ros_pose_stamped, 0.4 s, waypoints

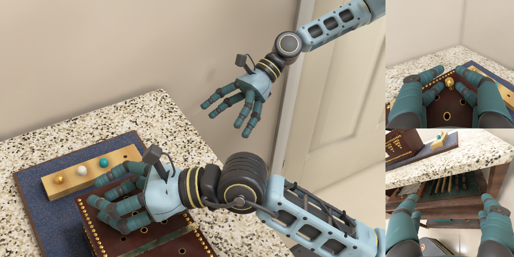R 393 -211 770, 68 57 -46, 49 -82 -30, 112, tips 19 -66 131, 19 66 131, -19 66 131, -19 -66 131. L 621 139 934, 93 -16 -32, -17 -98 -1, 19, tips 19 17 131, 19 -18 131, -19 -19 131, -19 19 131. Base. Camera 509 622 1545, -3 -72 -69, -100 4 1
right_pose: {position: {x: 0.3935, y: -0.2112, z: 0.7704}, orientation: {x: -0.839, y: -0.152, z: -0.453, w: 0.259}}
right_gripper: {position: 0.1117}
right_thumb: {thumb_x: 0.0186, thumb_y: -0.0658, thumb_z: 0.1312}
right_index: {index_x: 0.0186, index_y: 0.0657, index_z: 0.1312}
right_middle: {middle_x: -0.0186, middle_y: 0.0657, middle_z: 0.1312}
right_ring: {ring_x: -0.0186, ring_y: -0.0657, ring_z: 0.1312}
left_pose: {position: {x: 0.6213, y: 0.1393, z: 0.9340}, orientation: {x: 0.811, y: -0.073, z: 0.579, w: 0.049}}
left_gripper: {position: 0.0188}
left_thumb: {thumb_x: 0.0186, thumb_y: 0.0174, thumb_z: 0.1310}
left_index: {index_x: 0.0186, index_y: -0.0176, index_z: 0.1312}
left_middle: {middle_x: -0.0186, middle_y: -0.0190, middle_z: 0.1314}
left_ring: {ring_x: -0.0186, ring_y: 0.0185, ring_z: 0.1312}
base: {forward: 0.0000, left: 0.0000, turn_left: 0.000}

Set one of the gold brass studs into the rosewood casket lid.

right_pose: {position: {x: 0.3937, y: -0.2114, z: 0.7702}, orientation: {x: -0.840, y: -0.152, z: -0.453, w: 0.259}}
left_pose: {position: {x: 0.6318, y: 0.1410, z: 0.9366}, orientation: {x: 0.892, y: 0.091, z: 0.442, w: -0.023}}
left_gripper: {position: 0.0266}
left_thumb: {thumb_x: 0.0186, thumb_y: 0.0213, thumb_z: 0.1310}
left_index: {index_x: 0.0186, index_y: -0.0216, index_z: 0.1312}
left_middle: {middle_x: -0.0186, middle_y: -0.0225, middle_z: 0.1311}
left_ring: {ring_x: -0.0186, ring_y: 0.0222, ring_z: 0.1310}
base: {forward: 0.0001, left: 0.0000, turn_left: 0.000}
